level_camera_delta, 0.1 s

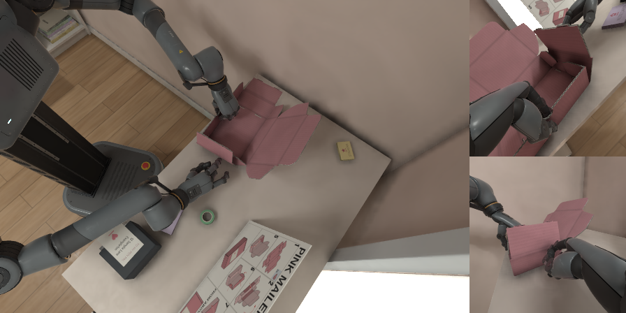R -98 835 300, 2 71 71, 95 -22 20, 0, tips 35 77 94, 29 109 121, 6 58 124, -19 120 110. L -34 841 501, -11 99 10, -65 -15 74, 0, tips 18 -29 123, 23 -44 123, 6 -41 121, -13 -48 121. Base. Camera 878, 1 92 38, 100 -1 0

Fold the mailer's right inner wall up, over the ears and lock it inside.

R501505499501499502500t500500501i500500500m500500500r500505499 L499506501500500500501t503472490i499515491m500503498r500500500 B500500500
